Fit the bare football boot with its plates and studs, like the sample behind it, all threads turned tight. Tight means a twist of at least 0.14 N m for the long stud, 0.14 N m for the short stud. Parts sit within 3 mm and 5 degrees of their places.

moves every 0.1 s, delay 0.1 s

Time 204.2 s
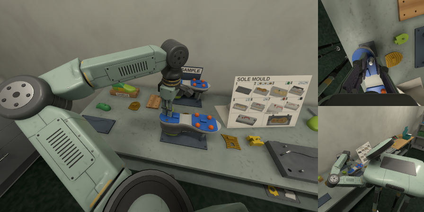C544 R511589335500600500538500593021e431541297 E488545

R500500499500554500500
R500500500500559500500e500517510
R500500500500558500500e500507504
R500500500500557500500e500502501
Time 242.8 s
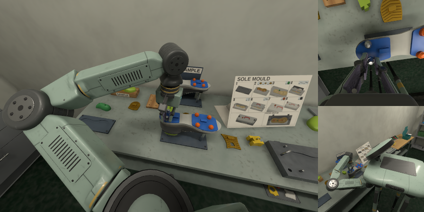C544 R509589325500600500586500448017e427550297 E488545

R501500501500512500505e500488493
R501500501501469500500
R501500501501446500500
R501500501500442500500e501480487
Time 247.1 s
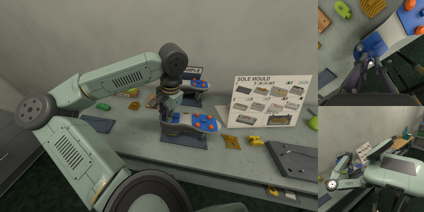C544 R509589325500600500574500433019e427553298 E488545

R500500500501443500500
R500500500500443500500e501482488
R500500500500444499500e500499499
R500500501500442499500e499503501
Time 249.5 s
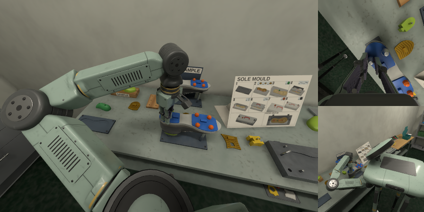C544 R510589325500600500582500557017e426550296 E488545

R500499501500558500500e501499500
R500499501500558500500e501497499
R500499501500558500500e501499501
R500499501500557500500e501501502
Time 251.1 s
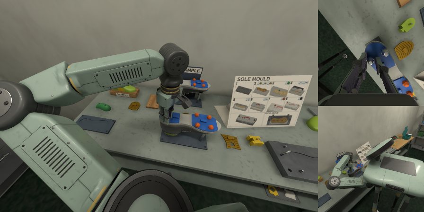C544 R510589325500600500550500586022e427540290 E488545

R500500500500443500500e499505503
R500500500500443500500e499505503
R500500500501443500500e500500500
R500500500501444500500e501497498
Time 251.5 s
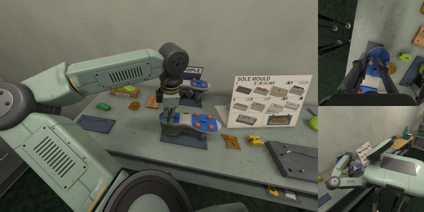C544 R510589325500600500469500595022e427541291 E488545

R500500500500451500478e500504503
R500500500500489500500e499519513
R500500500500531500500
R501500500500553500500e500519513
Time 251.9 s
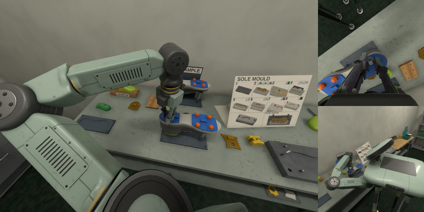C544 R509589325500600500430500572018e427544293 E488545

R501500500499557500500e500505504
R500500500499558500500e500501501
R500500500500558500500e500502501
R500500500500558500500e500499499
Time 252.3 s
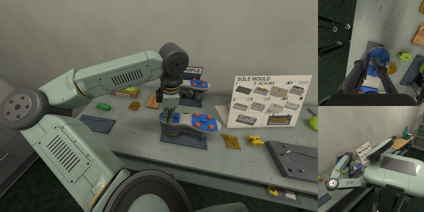C544 R509589325500600500513500599017e427549296 E488545

R500500500500557500500e500499499
R500500500500558500500e500504502
R500500501500557500500e501503503
R500500501500556500500e501500501
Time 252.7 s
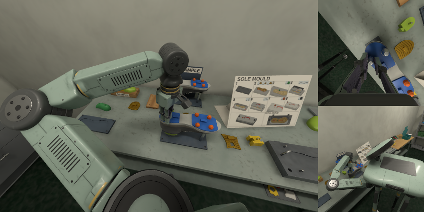C544 R510589325500600500583500556017e426550297 E488545

R500500501500557500500e501500501
R500500501500557500500e501501501
R500500501500558500500e502498500
R500500501500558500500e501502502
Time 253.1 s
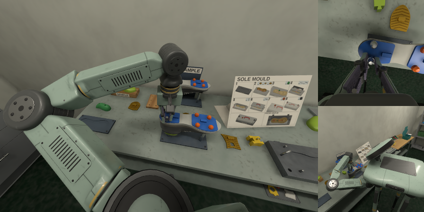C544 R509589325500600500597500477017e427550297 E488545

R501500501500554500500e501501502
R501500501500535500500
hold
hold
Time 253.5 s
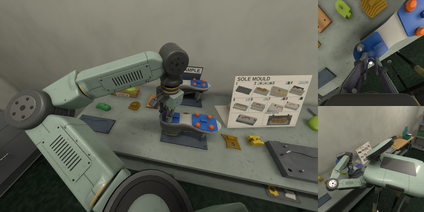C544 R509589325499600499566500425017e427551298 E488545

hold
R500500500500500500500
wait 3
R501500501501476500510
R501500501501453500506
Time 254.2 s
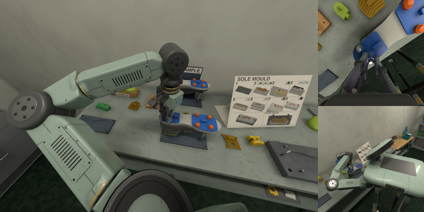C544 R509589325499600499568500426017e427550297 E488545

R501499501501443500500e501465477
R500499500500443500500e501478485
R499500500500442499500e500494494
R500500501500443499500e499499497
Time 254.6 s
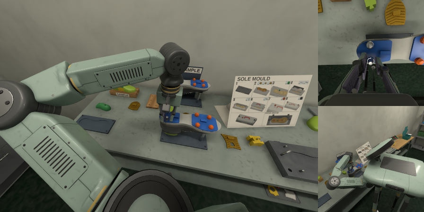C544 R510589325499600500599501489023e427540291 E488545

R500500500500442500500e499501500
R500500500500450500477e499506504
R500500500500483500500
R500500500500520500500
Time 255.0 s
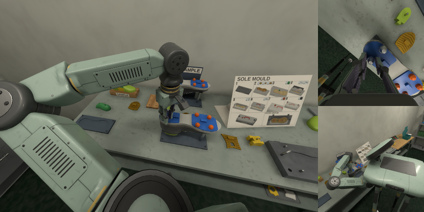C544 R510589325500600500575500567023e427543292 E488545

R500500500500539500500
R500501500500542500500e500517511
R500500500500542500500e501508506
R501500500500540500500e501503503
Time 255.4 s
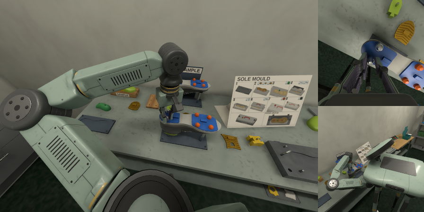C544 R510589325500600500598500519018e427550296 E488545

R500500500500529500500e500498499
R500500500500515500500e501494497
R500500500501507500500
R500500500501504500500
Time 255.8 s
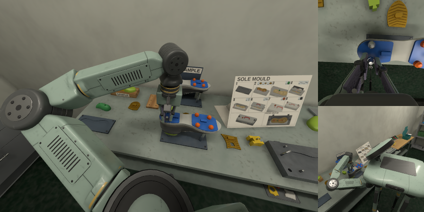C544 R509589325500600500599500484017e426549296 E488545

R500500500500502500500
hold
hold
R500500500500501500510
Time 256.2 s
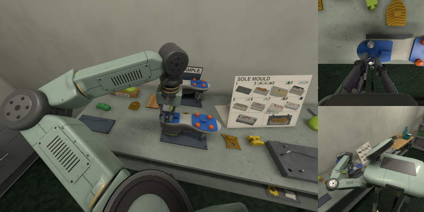C544 R509589325500600500598500482017e426549296 E488545

R500500500500501500507
hold
hold
R500491500
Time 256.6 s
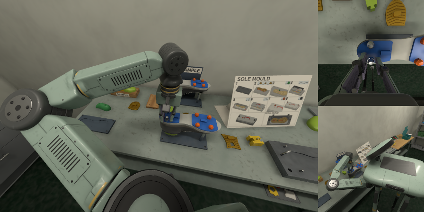C544 R509589325500600500598500481024e426549296 E488545

R500477501
R501465504500497500500
R503461510500493500500
R504476518500489500500e512480502
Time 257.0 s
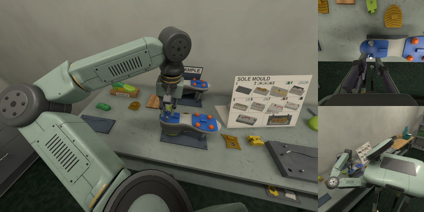C544 R510577327500600500599500485024e429543296 E488545

R505501524500487500500e509489504
R504518522500488500500
R502521513500491500500
R501515505500494500500
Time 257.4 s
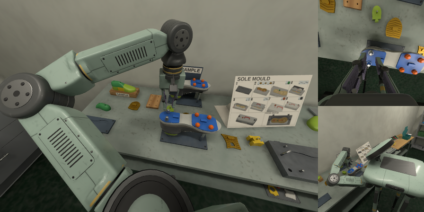C544 R511580335500600499600500502024e432541298 E488545

R500508501
R500507501
R500512500
R500515500
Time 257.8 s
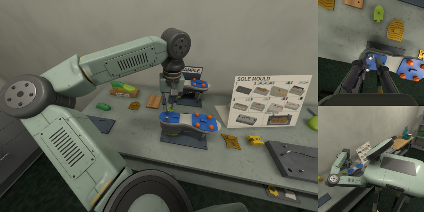C544 R512583335500600499600500504024e432542298 E488545

R500514500
R500510500
R500506500
R500503500
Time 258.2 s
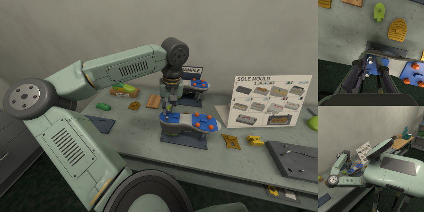C544 R512589335500600500600500504024e431545299 E488545

hold
hold
R500500500500500500476
hold
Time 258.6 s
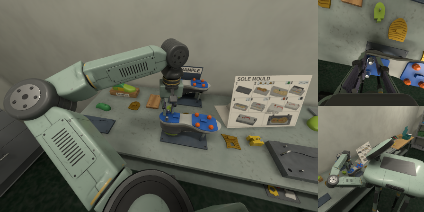C544 R512589335500600500600500504024e431545299 E488545

hold
hold
hold
hold
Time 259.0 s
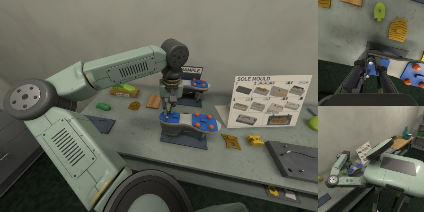C544 R511589335500600500600500504017e431545299 E488545

R500500500501503500500
R500500500500521500500
R500500500500540500500e500519511
R500500500500550500500e501509506
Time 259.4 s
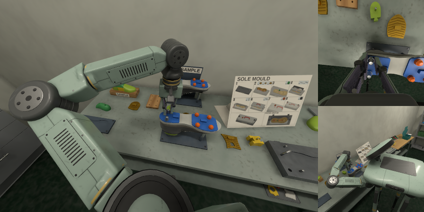C544 R511589335500600500599500484017e430547300 E488545

R500500500500549500500e500506503
R500500500500534500500
R501500500500518500500
R500500500500508500500
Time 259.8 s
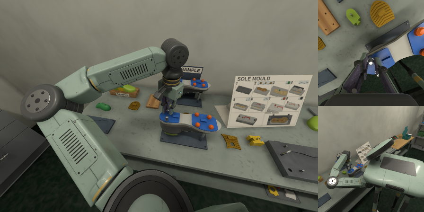C544 R511589335500600500574500432017e431551303 E488545

R500500500500505500500
R500500500500503500500
hold
hold
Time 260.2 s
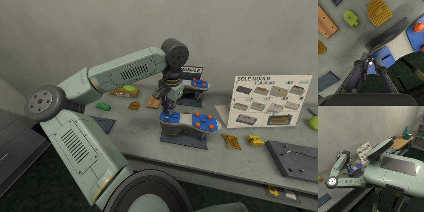C544 R511589335500600500571500429017e431552303 E488545

R500500500500500500510
R500500500500500500507
hold
hold
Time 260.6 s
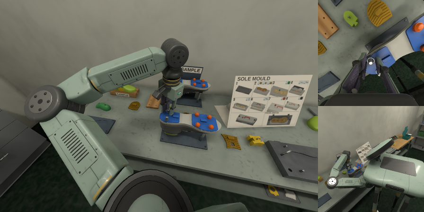C544 R511589335500600500570500429024e431552303 E488545

R501490500502500499500
R502471500505500498500
R510459499509500496526
R525459496514500494500e508477497
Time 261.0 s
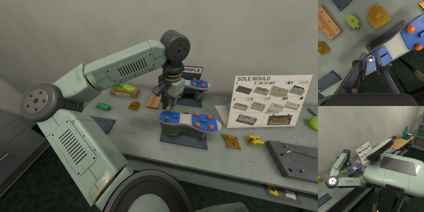C544 R512581335502600505571502429024e431550302 E488545

R538471494515500494500e513477502
R547483492513500494500e519478508
R544494492509501495500e520484511
R534498494506501496500e517488510
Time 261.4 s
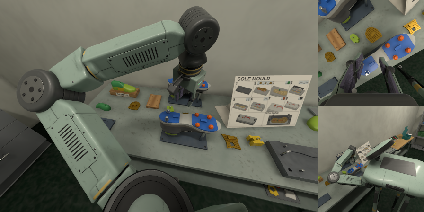C544 R531570332511596526571511430050e439539304 E488545

R520499496
R510500499
R503501500500500499500
R501500500
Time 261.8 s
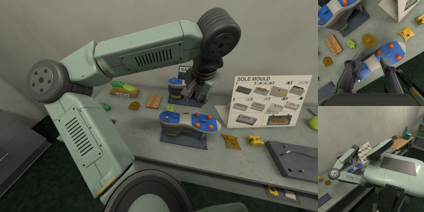C544 R536570331513595528571511430050e442537306 E488545

hold
hold
hold
hold
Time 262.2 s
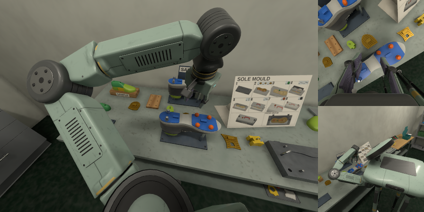C544 R536570331513595528571511430050e442537306 E488545

hold
hold
hold
hold
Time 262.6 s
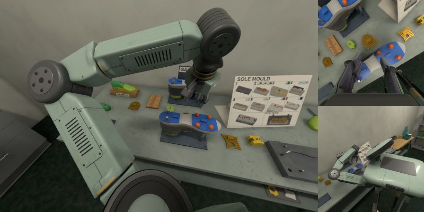C544 R536570331513595528571511430050e442537306 E488545

hold
hold
hold
hold
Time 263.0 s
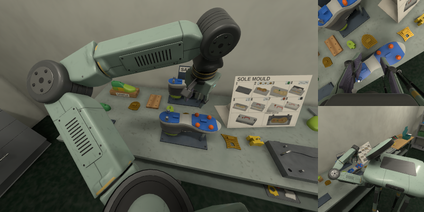C544 R536570331513595528571511430050e442537306 E488545

done
